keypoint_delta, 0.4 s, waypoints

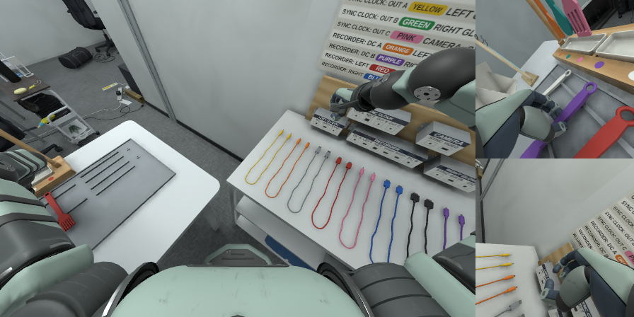R 299 332 406, 2 99 17, 8 -17 98, 7, tips 15 25 90, 15 53 92, 6 36 62, -8 34 56. L -726 578 154, -8 100 3, 60 3 80, 11, tips 13 -28 104, 19 -52 105, 6 -51 105, -8 -34 49. Base. Head 0 55. Camera 618, 0 82 57, 100 0 0

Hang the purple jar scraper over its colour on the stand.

R500500500500501495501499504t500500500i500501500m500501499r500500500 L507436492468495510481495527t501482493i499508497m499510495r500499499 B500500500
